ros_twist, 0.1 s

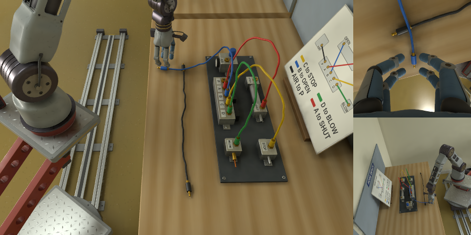R 742 -128 55, 0 -1 -100, -95 -32 0, 30, tips 19 -23 146, 18 23 147, -18 23 147, -18 -23 147. Base. Camera 18 -694 828, 51 36 -78, 58 -82 0

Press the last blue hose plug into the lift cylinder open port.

twist: {linear: {x: 0.011, y: -0.059, z: -0.015}, angular: {x: 0.00, y: 0.00, z: 0.17}}
gripper: {position: 0.030}
thumb: {thumb_x: 0.000, thumb_y: 0.000, thumb_z: 0.000}
index: {index_x: 0.000, index_y: 0.000, index_z: 0.000}
middle: {middle_x: 0.000, middle_y: 0.000, middle_z: 0.000}
ring: {ring_x: 0.000, ring_y: 0.000, ring_z: 0.000}
cmd_vel: {linear: {x: 0.000, y: 0.000}, angular: {z: 0.00}}
